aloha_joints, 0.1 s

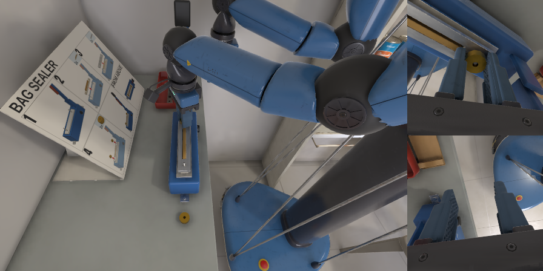R joints 23 -15 120 0 -105 -113, 319 -317 146, 0 0 -100, -100 1 0, 46. L joints -46 26 62 2 -87 -112, 430 -161 103, -1 -4 -100, 38 -92 3, 24. Torso joints 820. Base. Camera 423 260 518, -8 -65 -76, -100 7 5
[-0.805, 0.456, 1.077, 0.037, -1.511, -1.951, 0.26, 0.404, -0.260, 2.089, 0.003, -1.828, -1.968, 0.49, 0.820, 0.000, 0.000, 0.000]

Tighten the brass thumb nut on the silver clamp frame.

[-0.803, 0.450, 1.086, 0.037, -1.499, -2.299, 0.42, 0.402, -0.259, 2.088, 0.003, -1.828, -1.967, 0.49, 0.820, 0.000, 0.000, 0.000]
